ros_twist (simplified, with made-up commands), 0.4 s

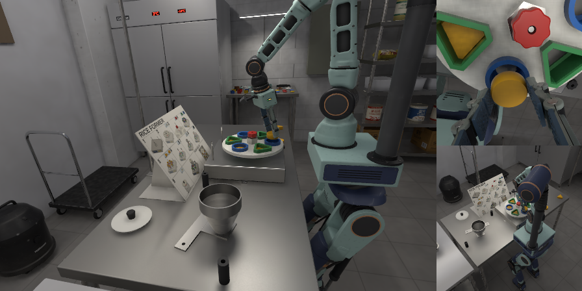R 247 -115 175, -24 -14 -96, 49 -87 0, 50. Base. Camera 257 839 502, 22 -90 -38, -98 -21 -6

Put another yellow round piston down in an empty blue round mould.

twist: {linear: {x: 0.000, y: 0.000, z: -0.035}, angular: {x: 0.00, y: 0.00, z: 0.00}}
gripper: {position: 0.040}
cmd_vel: {linear: {x: 0.000, y: 0.000}, angular: {z: 0.000}}
